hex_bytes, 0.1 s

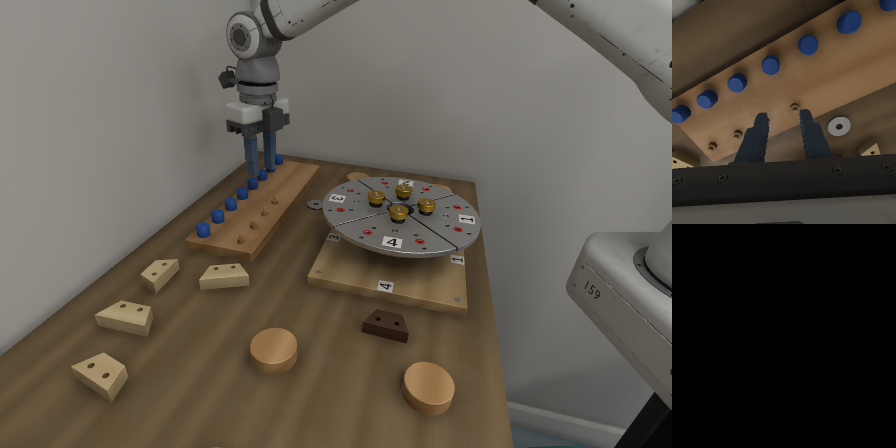R -126 290 698, 1 100 0, 59 0 81, 32. Base. Camera 388, 3 51 86, 100 -6 0

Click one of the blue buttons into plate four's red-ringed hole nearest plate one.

8A47F48588077F96AEB5D800800800
